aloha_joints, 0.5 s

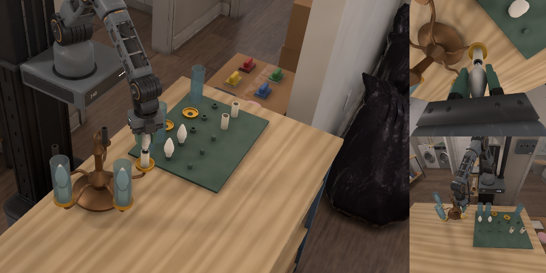R joints 25 35 94 0 50 -167, 508 -208 196, 1 0 -100, 61 80 0, 32. Torso joints 588. Base. Camera 1191 -1239 1259, -33 69 -64, 87 49 9
[0.434, 0.608, 1.645, -0.002, 0.880, -2.923, 0.35, 0.588, 0.000, 0.000, 0.000]

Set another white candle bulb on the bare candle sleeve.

[0.434, 0.625, 1.649, -0.001, 0.859, -2.923, 0.30, 0.588, 0.000, 0.000, 0.000]
